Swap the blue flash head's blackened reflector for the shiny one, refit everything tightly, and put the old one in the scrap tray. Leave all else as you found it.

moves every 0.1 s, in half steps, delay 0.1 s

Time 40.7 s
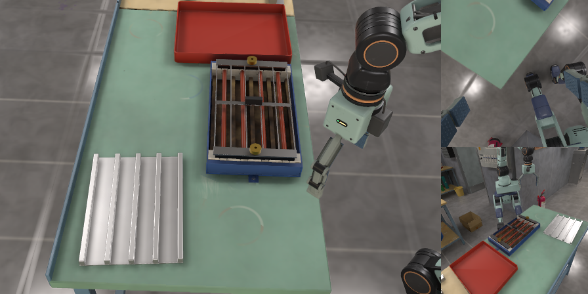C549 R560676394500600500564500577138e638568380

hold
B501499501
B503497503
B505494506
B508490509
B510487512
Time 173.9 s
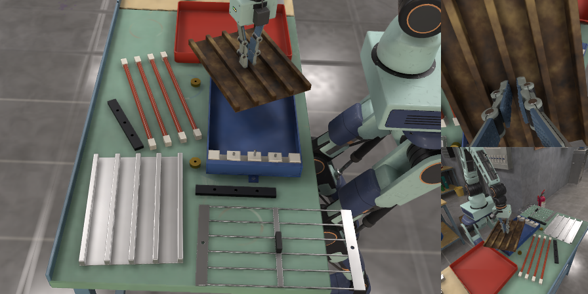C549 R527706509500600499588500547011e585572500

R487500605502442501500
R484498605502444501500
R485498608502442501500
R484500605502444501500
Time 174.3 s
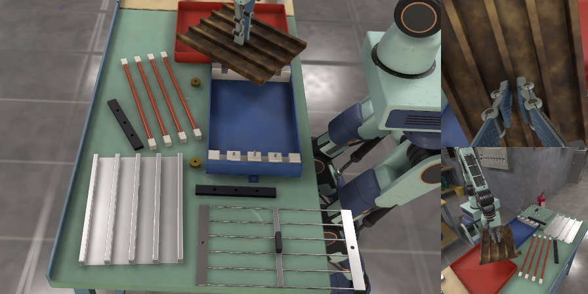C549 R523706536501600499555501583011e580576513

R486502606502442501500e490524565
R483506607502442501500e492530570
R486520595502450501500e489534564
R489536575501460503500e482538555
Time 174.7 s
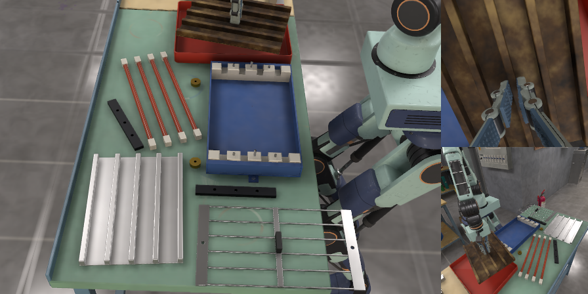C549 R520708559501600499515501599011e578583528

R494560548502474501500e475538544
R498578518502490501500
R498572499
R500556496
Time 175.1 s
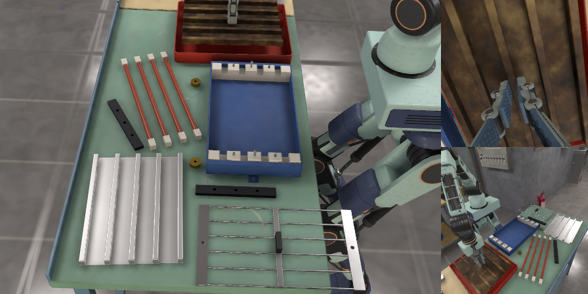C549 R519722567500600499499501600011e572591536

R499534497
R501522498
hold
R500502500
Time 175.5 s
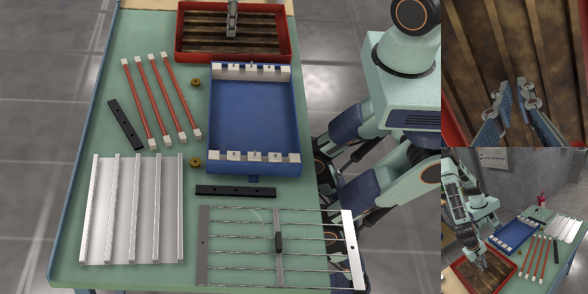C549 R519728567501600500499500600011e570594537

hold
hold
R500498500
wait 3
R500500500500500500514
hold
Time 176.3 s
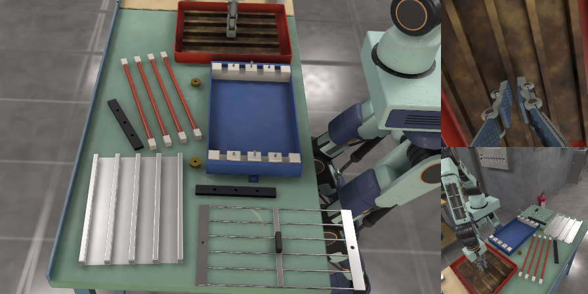C549 R519728567501600500499500600014e570594537

hold
hold
R500494500
R500476500
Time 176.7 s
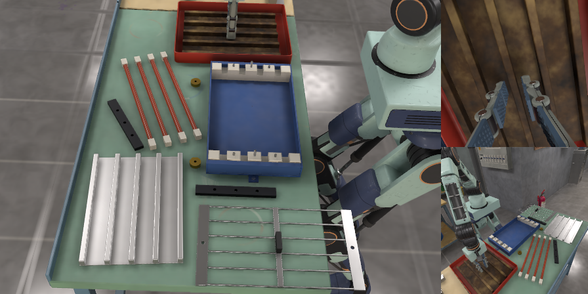C549 R519728567500600500499500600025e570593537

R496452491500502500500
R492430471500508500500
R483428447500514500500
R471444421500522500500
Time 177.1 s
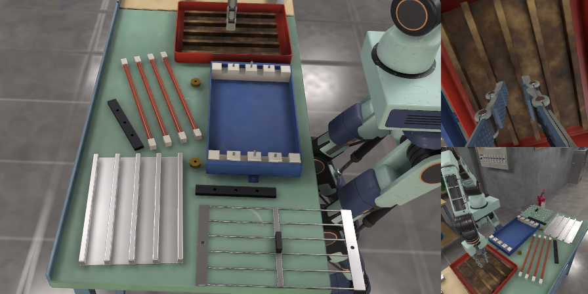C549 R518717563500600500504500600025e573588533

R465470405498526499500
R464490398498528499500
R464496398500530500500
R466500396500530500500
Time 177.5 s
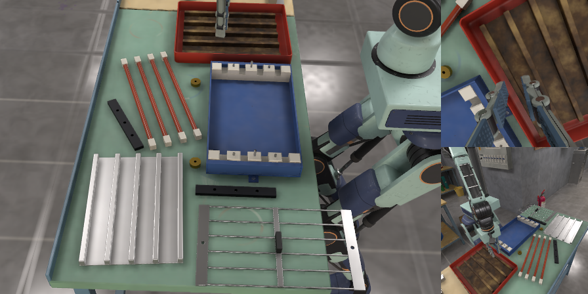C549 R510711543500600500523500597025e572583521

R465500393498530499500
R464500398498528499500
R464500398499528502500
R464500398499530502500
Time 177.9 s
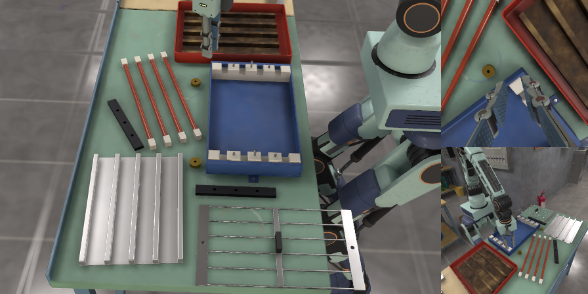C549 R502711520500600500544500590025e567583509

R466500396498530499500
R466502396498530499500
R464502395500530500500
R464500398500528500500
